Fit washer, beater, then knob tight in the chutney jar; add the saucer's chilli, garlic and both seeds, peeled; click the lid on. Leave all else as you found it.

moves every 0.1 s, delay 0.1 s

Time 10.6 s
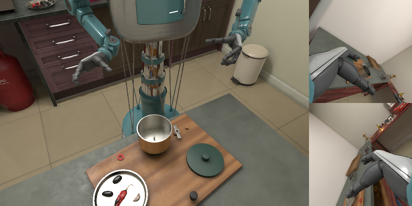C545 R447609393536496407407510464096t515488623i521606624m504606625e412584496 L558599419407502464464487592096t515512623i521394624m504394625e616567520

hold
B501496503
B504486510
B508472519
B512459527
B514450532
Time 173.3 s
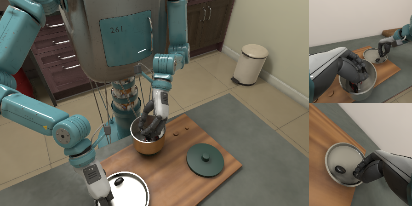C545 R466651306500600500549500413000t516539623i523553625m506555625e388590358 L493632352448581472452500588019t515473624i524440626m506437626e528623452

Rt499501500 L499498499508500484500
L498498499508501484500e498489475
L498499499509501485500e502487473
Rt500501500 L499499499508500487500e506485474
L499499500506500490500e506486479
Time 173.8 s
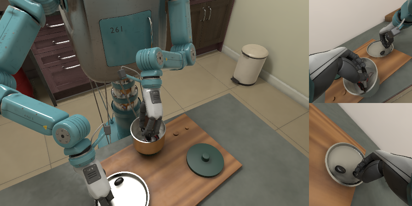C545 R466651306500600500549500413000t516539623i523553625m506555625e388590358 L493632352474596487452500588019t515473624i524440626m506437626e531616438

L499499500503500494500
hold
hold
L500499500
L500493500500500501500e508494495
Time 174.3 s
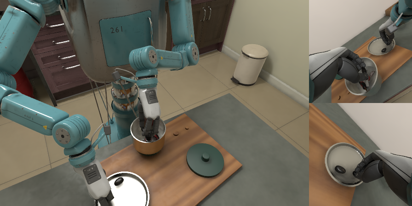C545 R466651306500600500549500413000t516539624i523553625m506555625e388590358 L493631352482598490452500588019t515473624i524440626m506437626e532613432

Rt500499500m500501500 L501485500499500502500e513491492
Ri500501500 L504480500497500507500e513495498
Rt500498500i500502500m500502500 L505479501495500511500e511502507
Rt500497500i500503500m500503500 L506482501493499514500e510506513
Rt500496500i500504500m500504500 L506485500492499516500e510508517
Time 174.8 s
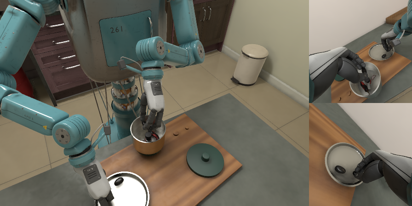C545 R466651306500600500549500413002t515538624i523554625m506556625e388590358 L494622352470594484452499588019t515473624i524440626m506437626e537611431

Rt500492500i500507500m500506500 L507486500491499516500e515506517
Rt500492501i500507501 L507487501491498516500e521503516
Rt500495501 L507488501492498516500e523501516
R500499500 L507487500492499517500e521500517
R500494500t500499500 L507487500491499517500e514503519
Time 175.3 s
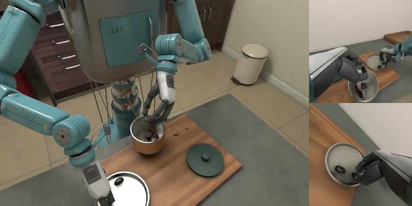C545 R466651306500600500549500413018t515530624i523562625m506563625e388590358 L497614352445578470450498587019t515473624i524440626m506437626e547613440

R500487500 L507487500491499516500
R500479500t500501500 L508487499491499516500
R500475500 L509487498492499517500
R500478500 L509487498492499517500
R500484500 L509487497492498516500
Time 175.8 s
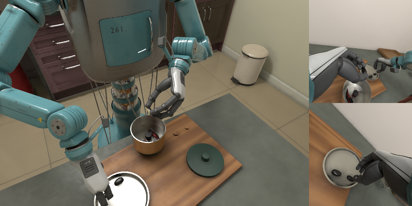C545 R466641306500600500549500413017t515530624i523562625m506563625e387587357 L500606351425551458450496586019t515473624i524440626m506437626e551616450

R501491500 L509487496492498515500
L509487495492499515500
L509488495492499515500
L510488495492499514500
L510488494492499514500
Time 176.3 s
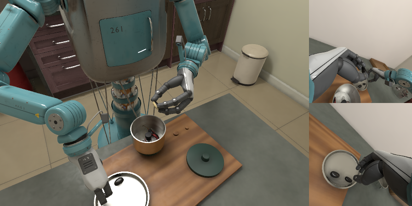C545 R466638306500600500549500413017t515531624i523562625m506563625e386586356 L505598348415521451449494586019t515473624i524440626m506437626e551618456

L511487493492499515500
L512486492492499515500
L512485492492498515500
L511485492492498516500
L511485492492499516500
